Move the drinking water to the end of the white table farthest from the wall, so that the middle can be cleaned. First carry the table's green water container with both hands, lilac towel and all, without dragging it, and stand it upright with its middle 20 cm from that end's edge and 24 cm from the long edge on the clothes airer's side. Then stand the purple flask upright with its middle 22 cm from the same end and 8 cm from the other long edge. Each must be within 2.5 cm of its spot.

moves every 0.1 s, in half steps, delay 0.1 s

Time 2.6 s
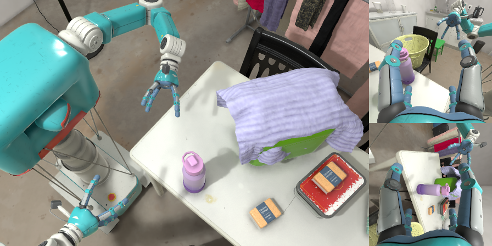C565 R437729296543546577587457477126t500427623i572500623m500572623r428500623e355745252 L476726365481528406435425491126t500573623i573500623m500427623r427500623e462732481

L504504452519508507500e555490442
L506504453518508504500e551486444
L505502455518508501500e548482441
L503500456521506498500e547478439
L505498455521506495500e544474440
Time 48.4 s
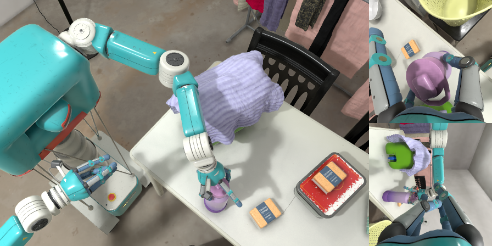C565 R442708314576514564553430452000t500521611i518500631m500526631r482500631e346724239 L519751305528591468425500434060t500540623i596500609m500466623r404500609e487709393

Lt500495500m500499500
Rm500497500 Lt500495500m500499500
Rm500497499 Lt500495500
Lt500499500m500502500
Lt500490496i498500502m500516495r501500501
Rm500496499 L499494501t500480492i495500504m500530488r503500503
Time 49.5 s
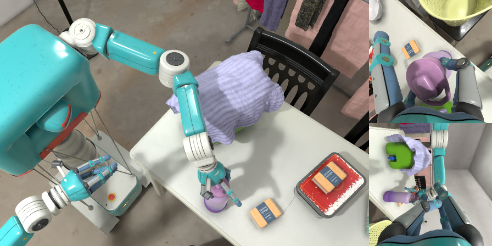C565 R442708314576514564553430452000t500521611i518500631m500526631r482500631e346724239 L519749305528591468425500434048t500531623i590500614m500469623r412500615e487707393

L497472503i494500504m500535482
Li494500504
Li494500503r503500502
Rm500497500 Li496500502r504500502
hold
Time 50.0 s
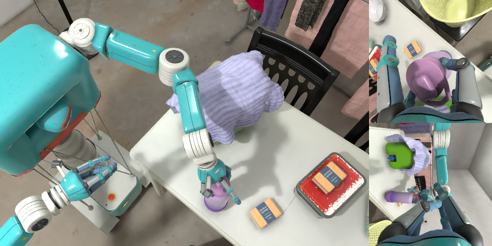C565 R442708314576514564553430452000t500521611i518500631m500525631r482500631e346724239 L519745305528591468425500434048t500531623i582500619m500469623r418500619e487705393

Li497500501r502500501
Lr502500501
Rm500497499 L496490502i497500501
hold
hold
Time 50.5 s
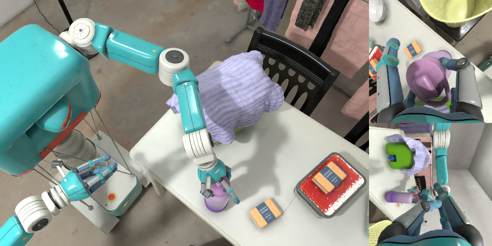C565 R442708314576514564553430452000t500521611i518500631m500526631r482500631e346724239 L519745305528591468425500434048t500531623i577500621m500469623r422500621e487705393

hold
Rm500497500 L497490503
L496490504
L489492509
L482494516
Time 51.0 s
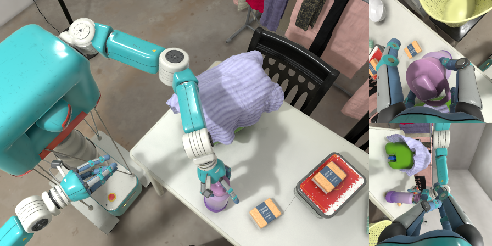C565 R442708314576514564553430452000t500521611i518500631m500526631r482500631e346724239 L519744305528591468425500434048t500531623i576500621m500469623r422500621e487705393

Rm500497499 L472492526
L463492533500502500500
L453494541e512516545
L446494548500502500500e512514548
Rm500497500 L443492551e511508549
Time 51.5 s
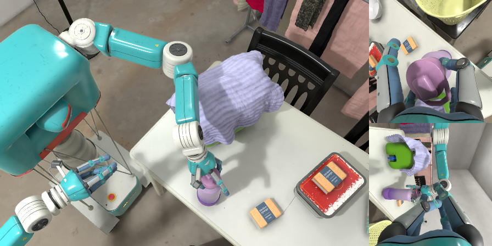C565 R442708314576514564553430452000t500521611i518500631m500525631r482500631e346724239 L511745313528591468424500435048t500531623i576500621m500469623r422500621e490707402

L443492551500502500500e510502548
L442494550e508498546
L443496551501502501500e505502541
L445494549e504502540
Rm500497499 L447494547500502500500e502500535
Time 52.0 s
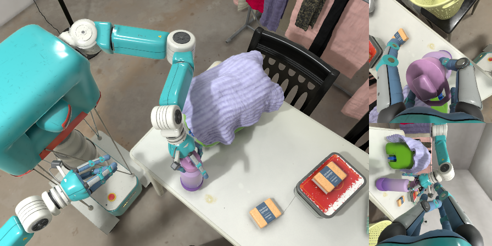C565 R442708314576514564553430452000t500521611i518500631m500526631r482500631e347724239 L497745326527591468423500436048t500531623i576500621m500469623r422500621e493709415

L456500538e502502532
L468506528500502500500
L482512516
Rm500497500 L492512506
L496510502
